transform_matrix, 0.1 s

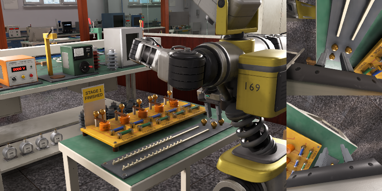R 339 -416 148, 0 0 -100, -70 -72 0, 40. L 240 -184 57, 0 -24 -97, 100 1 0, 38. Base. Camera -460 820 483, 73 -63 -27, -66 -75 -3
right matrix: 0.716 -0.698 -0.002 0.339 -0.698 -0.716 0.005 -0.416 -0.005 -0.002 -1.000 0.148; gripper: 0.040
left matrix: -0.010 1.000 0.003 0.240 0.970 0.011 -0.243 -0.184 -0.243 0.001 -0.970 0.057; gripper: 0.038
base: 0.000 0.000 0.000

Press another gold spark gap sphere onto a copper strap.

right matrix: 0.715 -0.699 -0.003 0.339 -0.699 -0.715 0.004 -0.415 -0.005 -0.001 -1.000 0.148
left matrix: -0.009 1.000 0.003 0.241 0.970 0.010 -0.243 -0.184 -0.243 0.001 -0.970 0.057
